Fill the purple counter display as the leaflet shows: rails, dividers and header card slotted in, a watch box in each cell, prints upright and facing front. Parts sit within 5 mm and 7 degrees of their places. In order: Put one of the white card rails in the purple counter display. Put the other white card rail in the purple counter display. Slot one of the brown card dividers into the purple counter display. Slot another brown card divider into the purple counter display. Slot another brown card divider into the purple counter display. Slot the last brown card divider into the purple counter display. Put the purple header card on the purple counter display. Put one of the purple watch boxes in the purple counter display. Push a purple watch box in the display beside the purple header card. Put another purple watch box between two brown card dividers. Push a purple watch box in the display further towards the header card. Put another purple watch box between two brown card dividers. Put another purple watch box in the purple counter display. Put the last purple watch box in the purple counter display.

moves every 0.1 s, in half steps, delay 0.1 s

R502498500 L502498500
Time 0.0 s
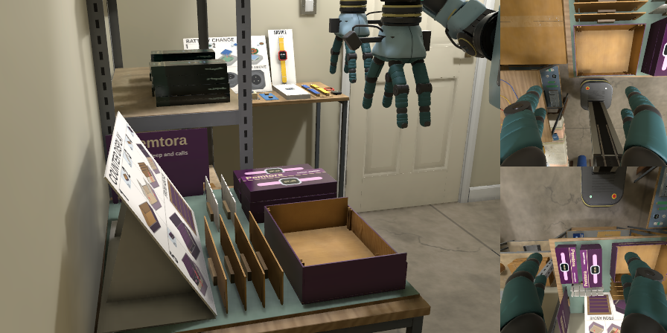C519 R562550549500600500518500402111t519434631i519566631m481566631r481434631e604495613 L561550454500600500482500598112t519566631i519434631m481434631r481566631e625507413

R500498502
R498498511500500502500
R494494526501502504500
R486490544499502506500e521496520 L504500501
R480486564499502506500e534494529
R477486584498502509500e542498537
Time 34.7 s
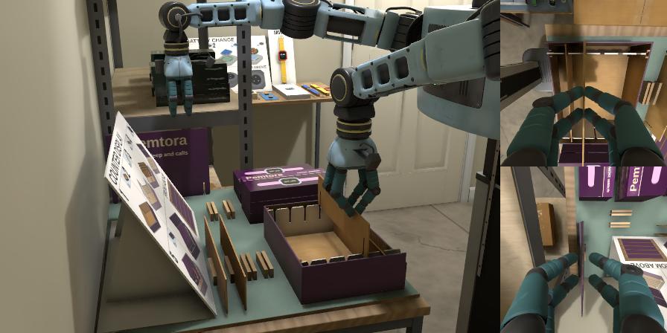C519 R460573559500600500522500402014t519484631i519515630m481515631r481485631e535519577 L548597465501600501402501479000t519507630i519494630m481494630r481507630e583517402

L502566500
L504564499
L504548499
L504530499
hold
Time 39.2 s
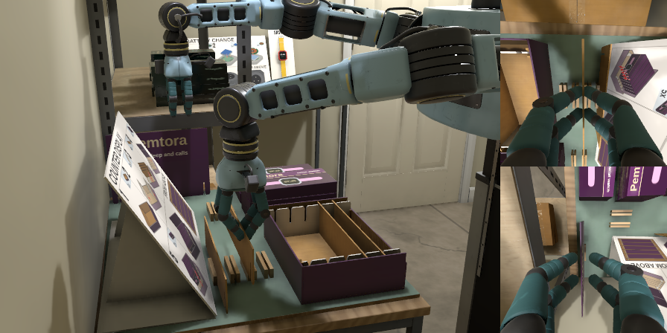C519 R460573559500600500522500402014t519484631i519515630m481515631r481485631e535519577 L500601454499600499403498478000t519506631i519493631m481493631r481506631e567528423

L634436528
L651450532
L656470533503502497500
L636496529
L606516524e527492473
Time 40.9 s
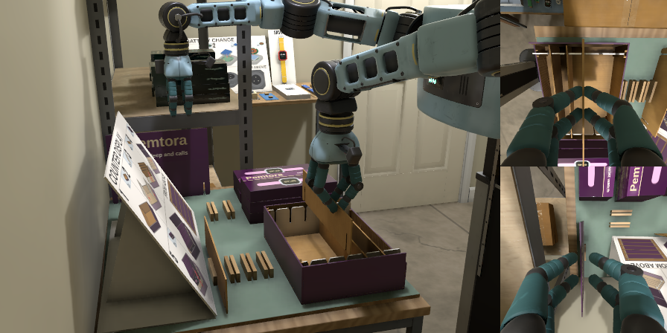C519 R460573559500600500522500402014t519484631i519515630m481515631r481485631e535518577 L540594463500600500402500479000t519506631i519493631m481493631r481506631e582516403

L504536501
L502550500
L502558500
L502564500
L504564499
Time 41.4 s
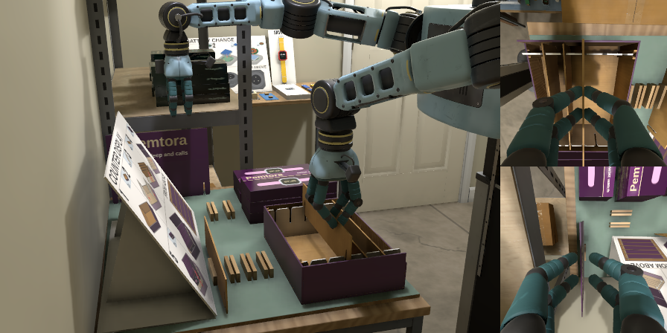C519 R460573559500600500522500402014t519484631i519515630m481515631r481485631e535518577 L540603463500600500402501479000t519506631i519493631m481493631r481506631e580520404

L504548499
L502530500
hold
L502504500t500492496i500513493m500513493r500489494
L502496500t500497499i500505498m500504498r500496498
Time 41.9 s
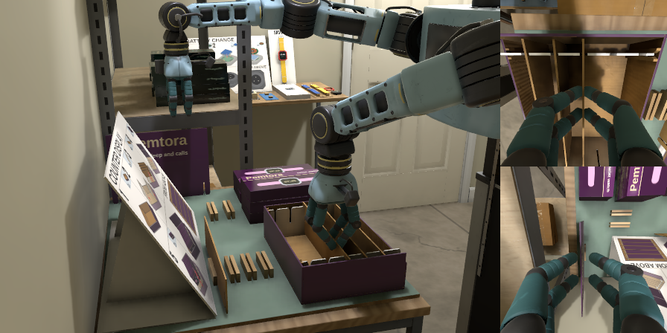C519 R460573559500600500522500402014t519484631i519515630m481515631r481485631e535518577 L540613463500600500402500479000t519506631i519493631m481493631r481506631e578525405

L504488499t500501500i500499500m500499500r500501500
L502462500t500503500i500497500m500497500r500503500
L500438500t500505500i500495500m500495500r500505500
L489438496t500507500i500493500m500493500r500507500
L471458492i500496500m500495500r500505500
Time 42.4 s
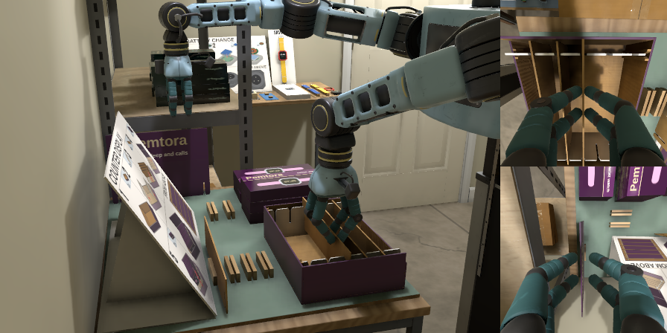C519 R460573559500600500522500402014t519484631i519515630m481515631r481485631e535518577 L540609463500600500402500479002t519508631i519490631m481491631r481509631e579523404

L439478484t500503500m500498500e482496521
L404490477e469506534
L372494471e456518549
L352494465e449524563
L343492463e441534582
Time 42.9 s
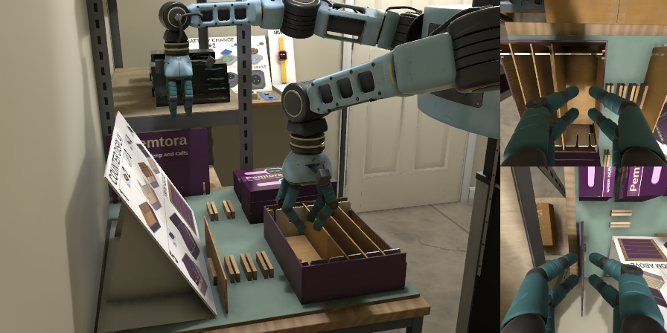C519 R460573559500600500522500402014t519484631i519515630m481515631r481485631e535519577 L527602460501600500402501479013t519514631i519486631m481485631r481514631e576522409

L343492463
L365494468499498504500
L391494474
L430496484
L463498490
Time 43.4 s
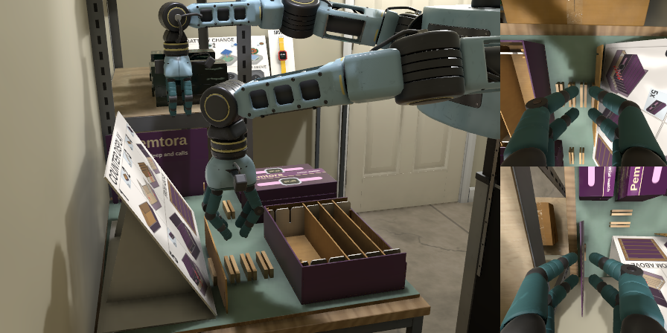C519 R460573559500600500522500402014t519484631i519515630m481515631r481485631e535518577 L492601452502600501402502478013t519514631i519486631m481486631r481514631e564530429

hold
hold
hold
hold
L504498499
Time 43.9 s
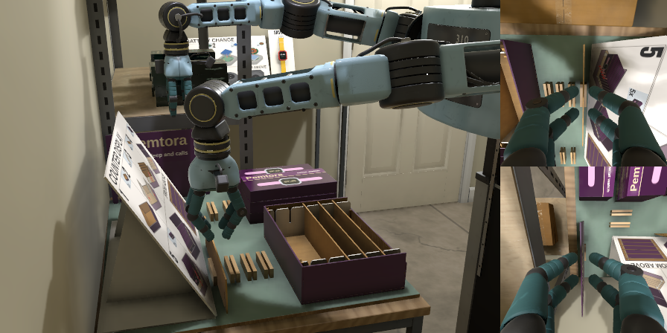C519 R460573559500600500522500402014t519484631i519515630m481515631r481485631e535518577 L487601451500600500402500478013t519514631i519486631m481486631r481514631e562533437

hold
hold
L506508499
L506520499
L506538499
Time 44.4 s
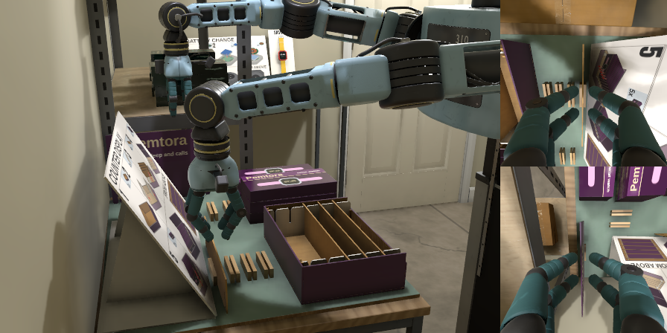C519 R460573559500600500522500402014t519484631i519515630m481515631r481485631e535518577 L487601451500600500402500478013t519514631i519486631m481486631r481514631e562533437

L506552501
L506556501
L506554501t500495500i500505500m500505500r500496500
L508538498
L506520499t500495500i500505500m500505500r500496500
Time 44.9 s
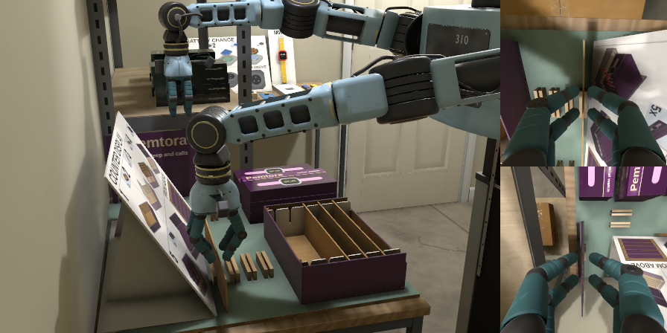C519 R460573559500600500522500402014t519484631i519515630m481515631r481485631e535518577 L487611451500600500402500478011t519514631i519486631m481486631r481514631e562540441

Lt500495500i500505500m500505500r500496500
L506500499t500495500i500505500m500505500r500496500
Lt500497500i500505500m500505500r500496500
L508496498t500500499i500500499m500500499r500496501
L508480498500502500500t500496498i500505497m500505497r500496498
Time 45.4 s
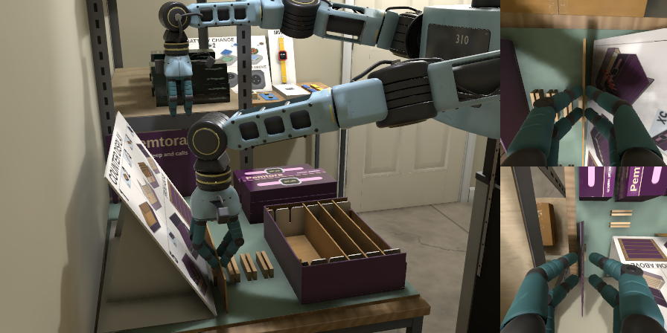C519 R460573559500600500522500402014t519484631i519515630m481515631r481485631e535518577 L487614451500600500402500478000t519508632i519492632m481492632r481508631e562542443

L508460498t500491496i500512494m500512494r500490495
L515438501t500487494i500518491m500519491r500485491
L528430506i500519490r500484491
L556436511
L586446517
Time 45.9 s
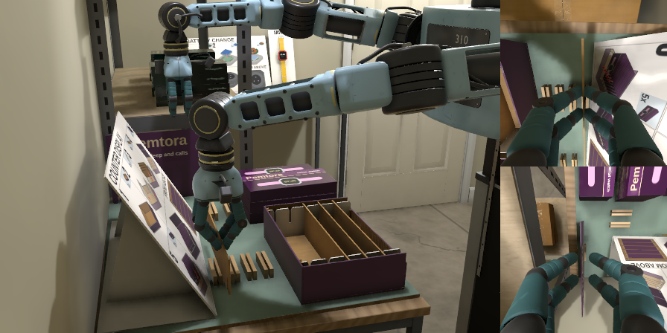C519 R460573559500600500522500402014t519484631i519515630m481515631r481485631e535518577 L488606452500600500402500479000t519506631i519493631m481494631r481507631e562535435

L619446523i500518491
L642442528
L654440533e562436415
L652448534
L628476529
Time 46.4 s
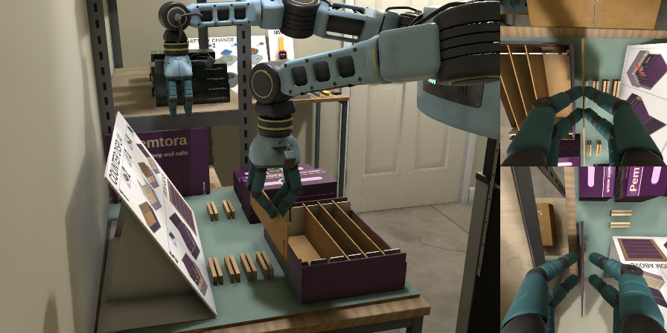C519 R460572559500600500522500402014t519484631i519515630m481515631r481485631e535518577 L516592458498600499402498479000t519506631i519493631m481494631r481507631e573520412

L597504520
L558520511
L528518506
hold
L504504501501500498500
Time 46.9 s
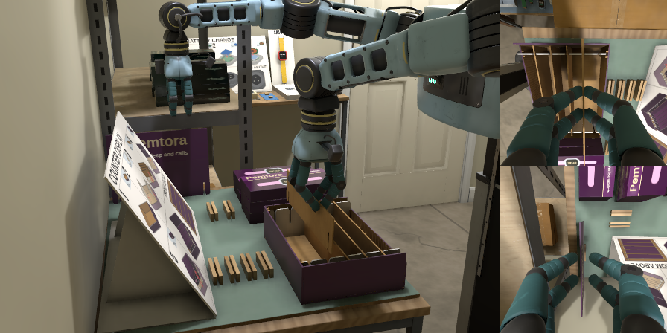C519 R460573559500600500522500402014t519484631i519515630m481515631r481485631e535519577 L532593461499600500402499479000t519506631i519493631m481494631r481507631e580516405

hold
hold
R504508507496500499500 L502502500t500487494i500520489m500519490r500481490
R503520514494502499500 L502508500502502500500t500486493i500522488m500521488r500480488
R503538514494502499500 L500514502r500479488
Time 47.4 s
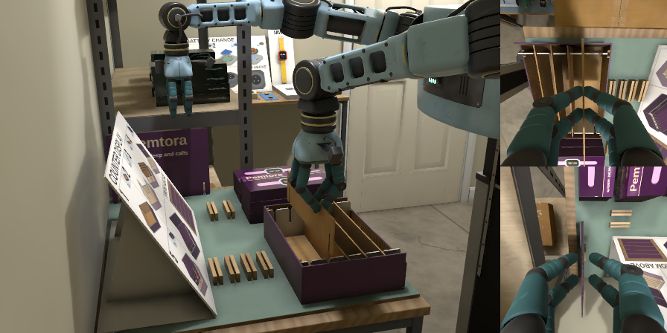C519 R460573559500600500522500402014t519484631i519515630m481515631r481485631e535519577 L532593461500600500402500479000t519506631i519493631m481494631r481507631e580517405

R504550507 L502518501
R504556501 L502526501
R506556499t500505500i500496500m500496500r500504500 L504536499500500502500
R506540499 L501548498
R506522499t500505500m500496500r500504500 L502558500
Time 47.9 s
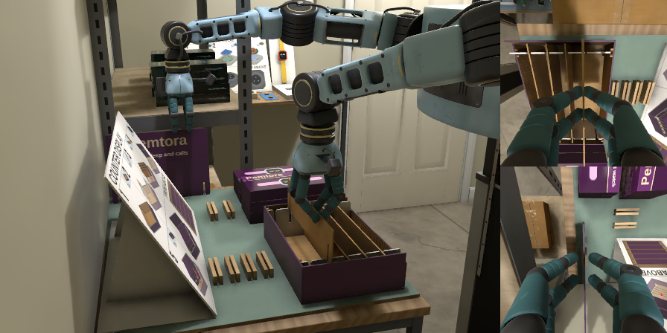C519 R460585561500600497521497402011t519487631i519514631m481514631r481486631e535523579 L532599461500600501402501480000t519506631i519493631m481494631r481507630e579519405

Rt500505500i500496500m500496500r500504500 L502564500
Rt500505500m500496500r500504500 L504564499
R504500499t500505500i500496500m500496500r500504500 L504548499
R504498499t500502500i500496500m500496500r500504500 L504530499
R506490499t500500499i500501500m500501500r500504500
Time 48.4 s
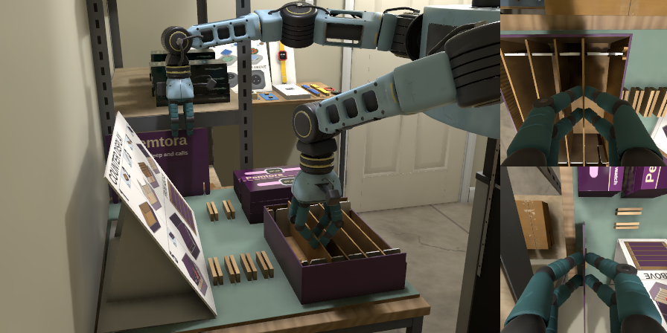C519 R460586561500600497521497402000t519493632i519509631m481509631r481492631e535525580 L532612461500600501402501480000t519506631i519493631m481494631r481507630e577525407

R506478499t500504498i500496498m500495498r500504498 L502504500t500489495i500517491m500516491r500484491
R504452499t500510495i500488494m500487493r500512494 L502496500t500496499i500506498m500506498r500494498
R504426499t500515493i500480489m500478488r500518489 L502488500t500501500i500499500m500499500r500501500e497492505
R505412495i500479489m500478488r500519489 L502462500t500503500i500497500m500497500r500503500e504476499
R511410487 L503436497t500505499i500495499m500495499r500505499
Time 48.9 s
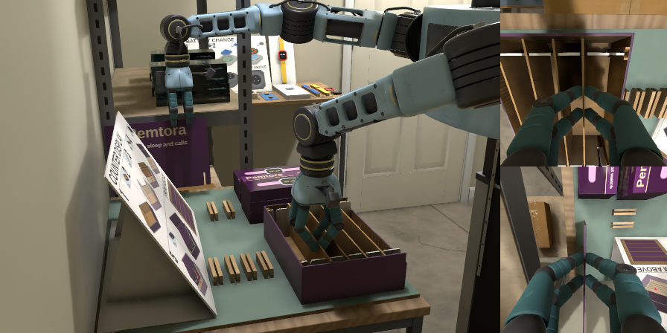C519 R460578560500600497521497402000t519495630i519508630m481507630r481494630e535522579 L532612461500600501402500480000t519508631i519491631m481492631r481508631e577526407

R534408480i500479489 L504430489t500507500i500494500m500493500r500507500
R563404471 L506440474i500495500r500505500
R594408463e539432571 L508442447t500503500m500497500
R613416457e548438571 L512434419t500506500i500494500m500494500r500506500
R626428452e548448565 L513420392498498500500t500515500i500484500m500484500r500515500
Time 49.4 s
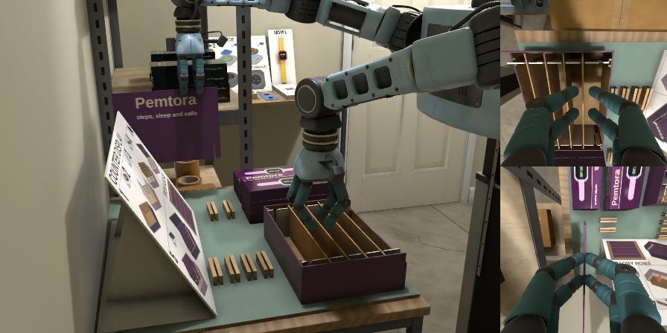C519 R468560556499600497521497402000t519495630i519508630m481507630r481494630e540510586 L532600457500600501402500480013t519515631i519486631m481486631r481515631e581519403

R629438445 L513410374m500485500
R629446437 L513406365498498499500
R625452429499496496500 L514410369r500505500
R616458419499482496500 L513422388
R607464405500460498500 L510438413498498499500t500501500
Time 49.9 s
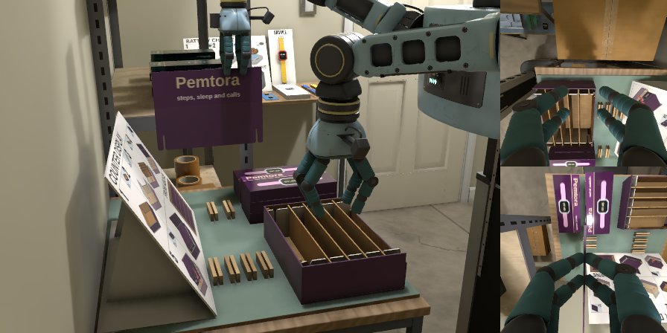C519 R497545541499600497522498403000t519495630i519508630m481507630r481494630e550501598 L535579429499600501402500479043t519529631i519470631m481470631r481529631e600516391

R586476387500432498500 L507460445
R565488374500408500500 L503478470
R536506364500394500500e464490400
R514524359500388500500
R500546360500386500500
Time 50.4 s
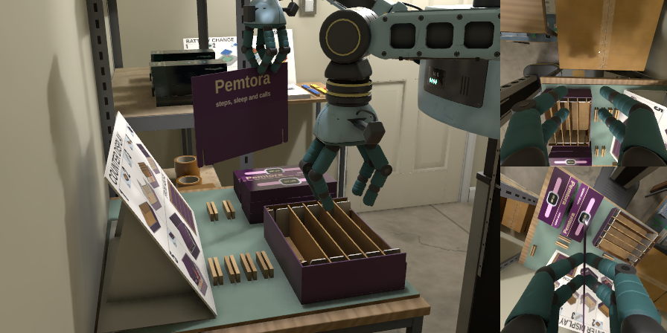C519 R511542516500600498572499431000t519495630i519508630m481507630r481494630e547496587 L535572419500600501403500478044t519530631i519470631m481470631r481530631e606515388

R500566369499386502500
R512584384499390502500
R526592403497398503500
R537586430497422503500
R540570453497450503500 L503498503
